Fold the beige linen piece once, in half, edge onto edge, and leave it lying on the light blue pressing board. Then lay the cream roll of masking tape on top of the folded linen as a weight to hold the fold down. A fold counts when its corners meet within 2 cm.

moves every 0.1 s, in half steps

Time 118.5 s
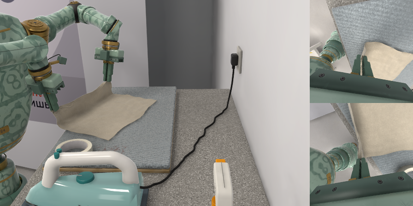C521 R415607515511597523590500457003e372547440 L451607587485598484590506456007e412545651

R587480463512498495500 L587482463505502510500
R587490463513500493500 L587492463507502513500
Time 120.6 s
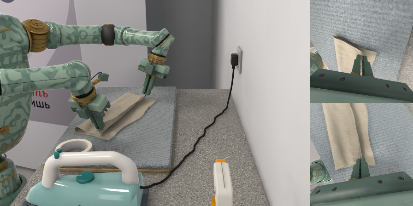C521 R453617498517591539591500458003e377561447 L487618571468594492586525455007e448566622

R508508495 L514508495
R515514491 L523514492
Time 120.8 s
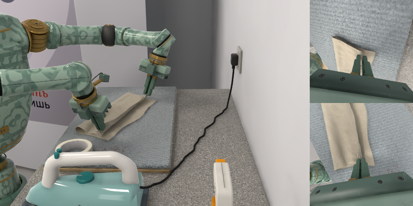C521 R453618498517591539591500458003e378562448 L489618571468594492586525455007e449567620

R521516490 L527516492
R519514490 L525514494
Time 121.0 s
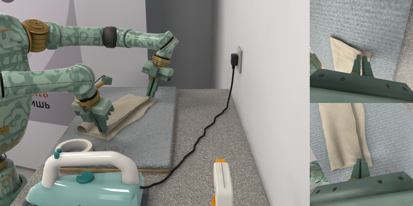C521 R456620497517590539591501459003e379563450 L492620570468594492586526455007e451569617

R513510493 L518510496
R506506497 L508506497
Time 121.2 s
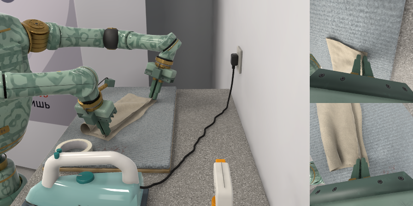C521 R457622496517590539591501459003e379564452 L494622569468594492586526455007e452570615

hold
hold
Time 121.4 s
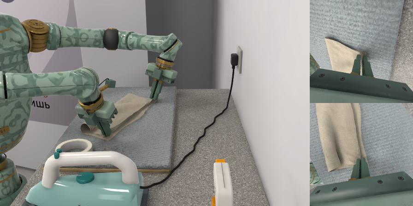C521 R458622496517590539591500458003e380564452 L494622569468594492586525455007e452570615

hold
R500498498500500500507 L500496500500500500503
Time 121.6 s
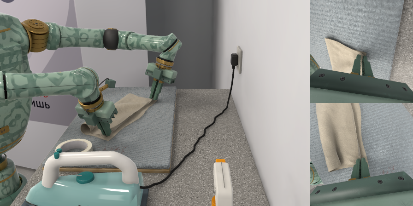C521 R458622496517590539591500458004e380564452 L494622569468594492586525455008e452570615

R502496498500500500516 L502494498500500500512
R502494500 L502494498
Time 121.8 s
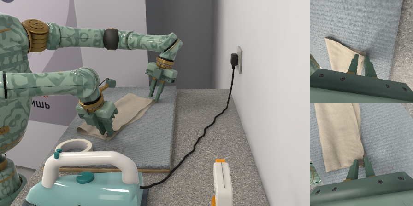C521 R458622496517590539591500459019e380564452 L495621569468594492586525455019e452570614

R502490498500500500505 L502492500500500500505
R498478496 L504480500
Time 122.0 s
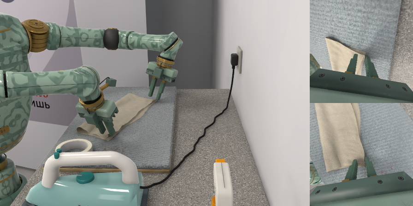C521 R458620495517590539591500459024e380564453 L495620569468594492586525455024e452569614

R497464494500500500506 L504464500500500500506
R495452492 L506450501
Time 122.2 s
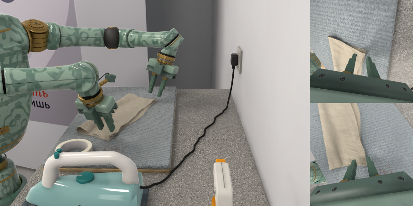C521 R458616494517591539591500458030e380561452 L496616569468594492586525455030e453568614

R495446492 L506444503
R495454492 L506454503
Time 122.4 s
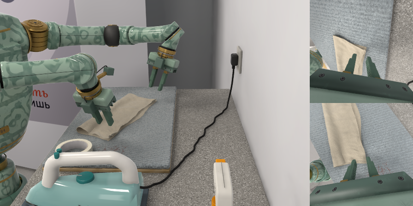C521 R458610493517591539591500458030e379558450 L497610569468594492586525455030e453566613

R496470496 L504470500
R498486498 L500486500
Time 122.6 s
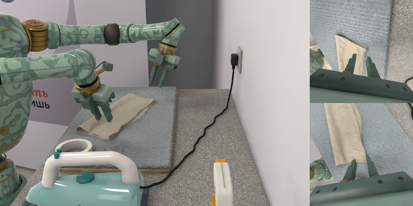C521 R457608493517591539591500458030e379556450 L497608569468594492586525455030e454565612

R500494500500500500503 L500496500500500500503
hold
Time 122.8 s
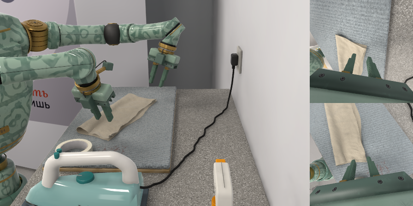C521 R457608493517591539591500458033e379556450 L497607569468594492586525455033e454564612

hold
R498500500
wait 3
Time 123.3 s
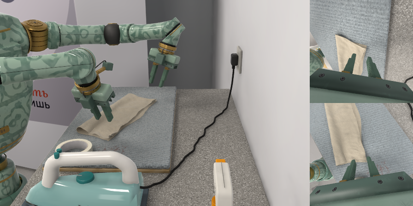C521 R457608493517591539591500458033e379556450 L497608569468594492586525455033e454564612

R491498493500502498500 L500496504500500498504
R481496486502504498503 L503494508501500494519
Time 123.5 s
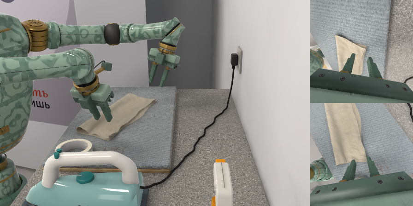C521 R456608492518590539591500458034e378556448 L498607570469595492586525455050e454564613

R462494475506508499500 L509490515499498490500
R445492463508510497500 L516486521499498488520
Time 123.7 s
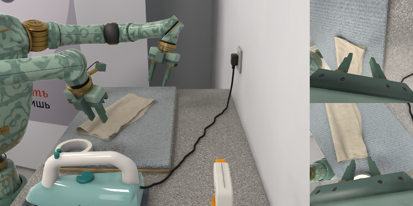C521 R452607489520589540589500454036e375556442 L499606572473596491587521456066e453564614

R432490454508514495500 L520484528499498486500
R422490449510516495504 L522482530498498482520
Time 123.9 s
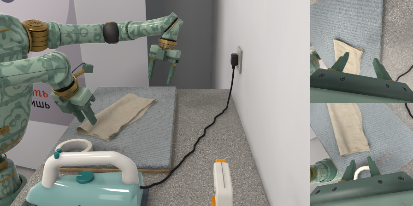C521 R444606484525587542586499450040e367557432 L501605575478597491589516456086e452563616

R418496447510516495500 L523480534498496482500
R420502447510514497500 L523480532500496482514
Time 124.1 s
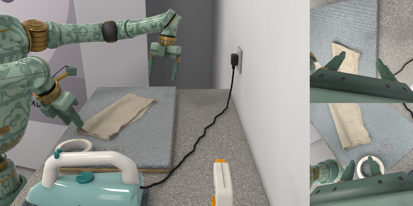C521 R435606478530585543583499444040e357558423 L504602578485598489590509458105e451563619

R430512452510514497500 L522484528499498484500
R441520461508512497500 L518488524499498486504
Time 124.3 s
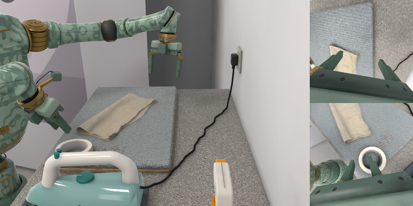C521 R430607474533584544581500441040e348560417 L506601580489599489591505458106e450562621

R458518474504508496500 L513490517499498490500
R475512484502504498503 L507494511499500494500
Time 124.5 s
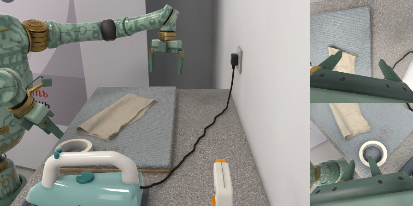C521 R425609471536582545579499438040e341563413 L507600582493599489591501459110e449562622

R489506493502502500500
R494502497
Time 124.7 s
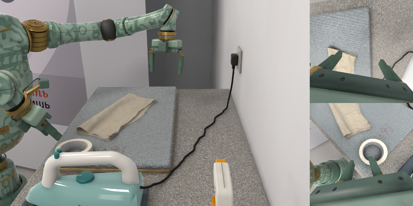C521 R424610470536582545578500438043e340563413 L508600583494599488591500458110e448562623

hold
hold
hold
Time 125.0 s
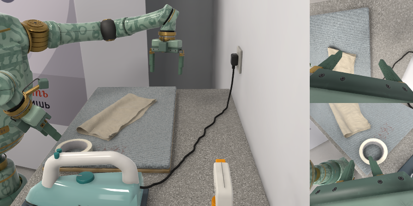C521 R424609470536582545578500438043e339563412 L508600583494599488591500458110e448562623

hold
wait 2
R504506504
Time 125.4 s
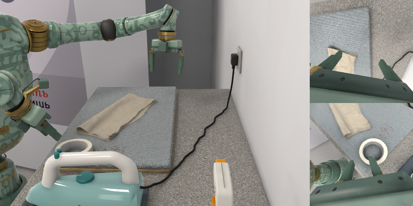C521 R424610470536582545578500438043e339563412 L508600583494599488591500459110e448562623

R507516511
R512530519
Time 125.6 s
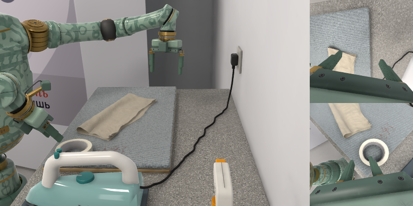C521 R425612472536582545578500438043e340564413 L508600583494599488591500459110e448562623

R518540526
R518540526
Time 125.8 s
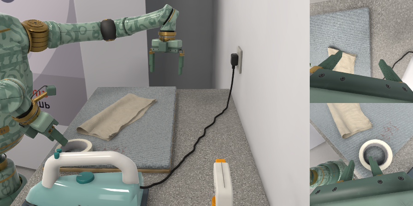C521 R426616474536582545578500438043e343567415 L508600583494599488591500459110e448562623

R514534521
R511528515
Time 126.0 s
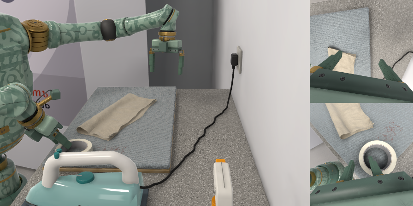C521 R429620477536582545578500438043e345569416 L508600583494599488591500459110e448562623

R507522513
R505510506
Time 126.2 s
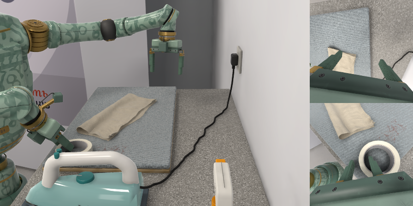C521 R429622478536582545578500438043e347570417 L508600583494599488591500458110e448562623

R502502502
hold
hold
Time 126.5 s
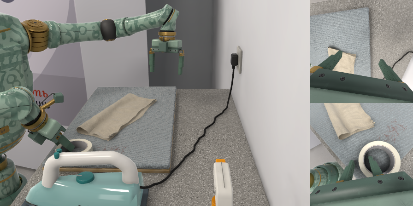C521 R429622478536582545578500438043e347571417 L508600583494599488591500459110e448562623

R498498500500500500494
hold
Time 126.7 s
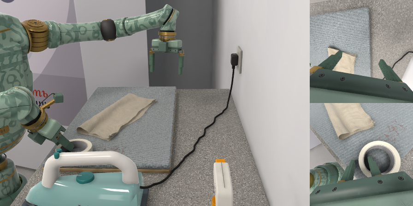C521 R429622478536582545578500438038e347571417 L508600583494599488591500459110e448562623

R500498500500500500494
hold
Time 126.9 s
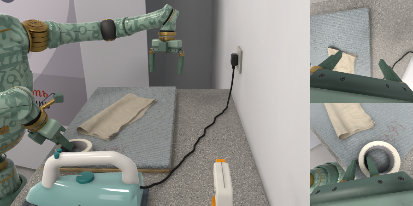C521 R430622478536582545578500438032e347571417 L508600583494599488591500459110e448562623

R500498500500500500494
hold
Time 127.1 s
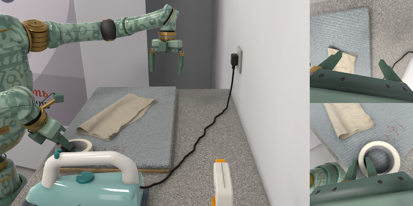C521 R430622478536582545578500438026e347571417 L508600583494599488591500459110e448562623

R498500500500500500494
hold
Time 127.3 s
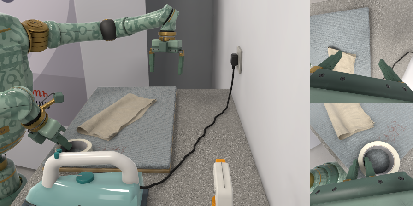C521 R430622478536582545578500438020e347571417 L508600583494599488591500459110e448562623

R498500502500500500494
hold
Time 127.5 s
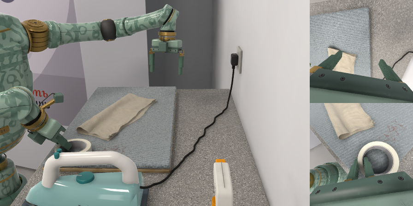C521 R429622478536582545578500438016e347571417 L508600583494599488591500459110e448562623

R500498500500500500494
R500498500
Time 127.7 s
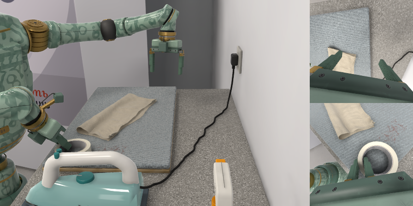C521 R429622478535582545578501438016e347571417 L508600583494599488591500459110e448562623

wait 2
R498498500500500500504
hold
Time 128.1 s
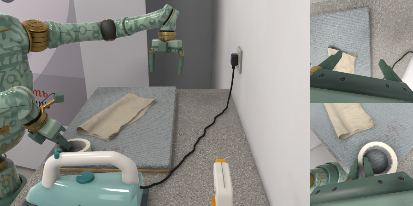C521 R429622478535582545578501438015e347570417 L508600583494599488591500459110e448562623

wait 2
R500492500
R500480500
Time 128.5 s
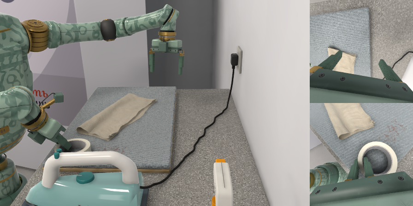C521 R429622478535582545578501438015e347570417 L508600583494599488591500459110e448562623

R498468502
R498460500
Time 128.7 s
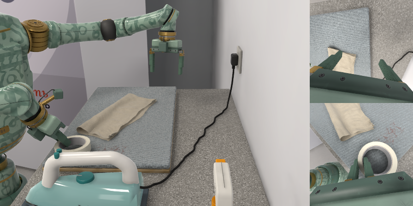C521 R430620478535582545578501438015e347569417 L508600583494599488591500459110e448562623

R498468500
R500484500
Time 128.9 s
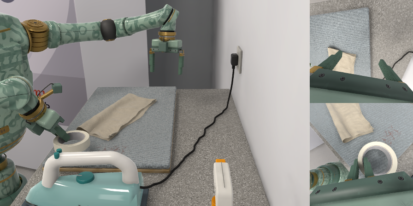C521 R429615478535582545578501438015e347567417 L508600583494599488591500459110e448562623

hold
hold
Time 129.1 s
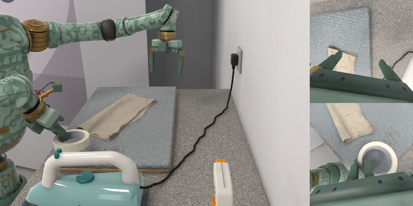C521 R429614478535582545578501438015e347566417 L508600583494599488591500459110e448562623

hold
R501490510
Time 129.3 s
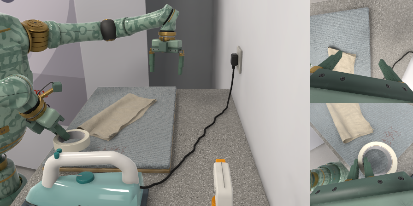C521 R430614478535582545578501438015e347566417 L508600583494599488591500459110e448562623

R508480525
R516470546 L500498502
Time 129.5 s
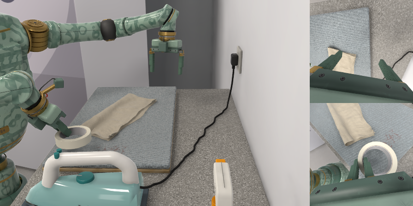C521 R430613480535582545578501438015e349565418 L508600583494599489591500459110e448562623

R523466564
R529470581
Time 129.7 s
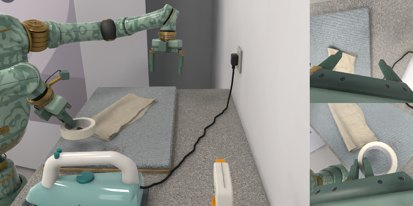C521 R434608489535582545578501438015e354563421 L508600583494599488591500459110e448562623

R534482593500500498500
R537490602
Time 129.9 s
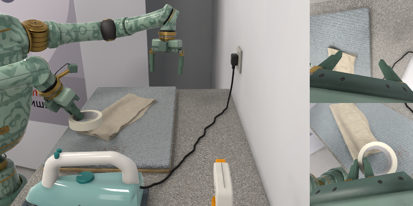C521 R437607497535582545578501438015e361562426 L508600583494599489591500459110e448562622

R537494604
R537498606
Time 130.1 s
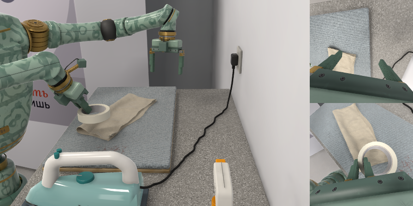C521 R442606510535582545578501438015e368562434 L508600583494599489591500459110e448562622

R537502604
R536510597
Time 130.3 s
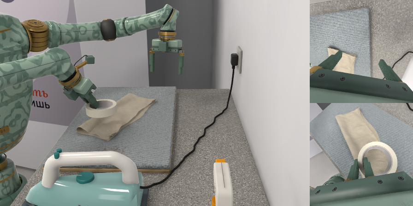C521 R446607522535582545578501438015e375562443 L508600583494599489591500459110e448562622

R533520587
R526534570
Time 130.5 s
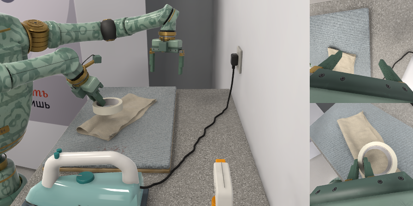C521 R450610531535582545578501438015e379563452 L508600583494599489591500459110e448562622

R518544552
R509544531
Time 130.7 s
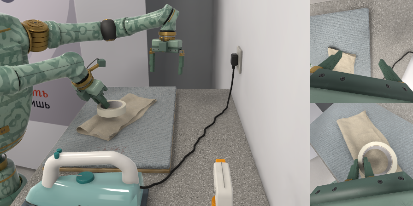C521 R452615536535582546578501438015e382566458 L508600583494599489591500459110e448562622

R505536514
R502532504
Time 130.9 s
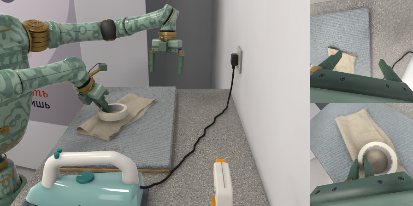C521 R452619537536582546578501438015e382568460 L508600583494599488591500458110e448562622

R500526500498500500500
R498514500
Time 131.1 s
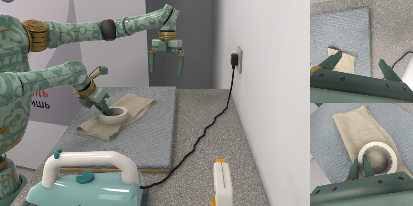C521 R452621537535582545578500438015e382570460 L508600583494599488591500459110e448562622

hold
hold
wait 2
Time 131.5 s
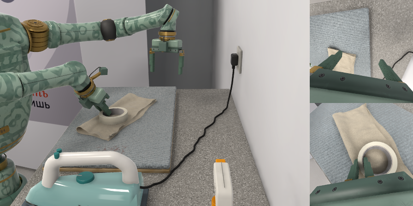C521 R452621537535582545578500438015e382570461 L508600583494599488591500459110e448562623

hold
R500498498
hold
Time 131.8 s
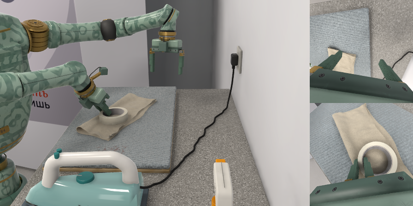C521 R452621537535582545578500438015e382570461 L508600583494599488591500459110e448562622

hold
hold
R500498500500500500510
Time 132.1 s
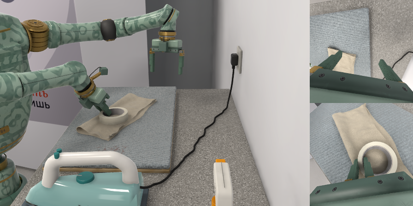C521 R452621537535582545578500438015e382570460 L508600583494599488591500459110e448562622

hold
R498496500500500500510
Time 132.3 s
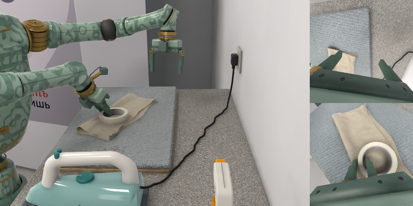C521 R452621537535582545578500438025e382570461 L508600583494599488591500459110e448562622

R498496500
R495484494500500498504
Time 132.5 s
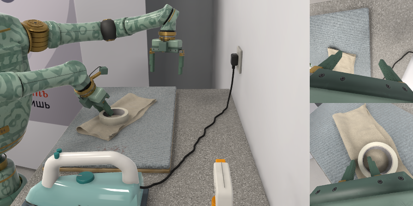C521 R452621537535582545578500438036e382570460 L508600583494599488591500459110e448562622

R487466487
R475452482500500500510
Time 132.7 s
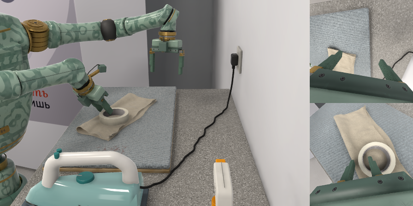C521 R451618535536582545578500438040e381568458 L508600583494599488591500459110e448562622

R461446483
R445450491500500500519e485476459
